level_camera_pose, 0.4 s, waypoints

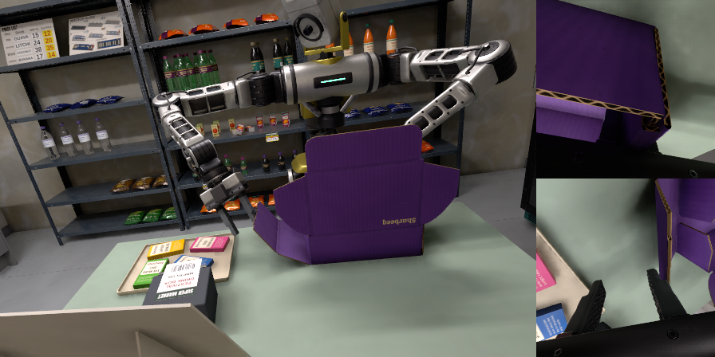R -116 379 702, 39 85 -36, 90 -43 -5, 50. L 278 433 678, -3 89 -45, 100 0 -6, 9. Base. Camera 457, -5 35 93, 99 15 0
R471595425539585464590457495050 L570608420497589455600500494009 B500500500

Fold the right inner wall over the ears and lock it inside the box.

R487585424529589464594467495077 L570609419497589454600500494008
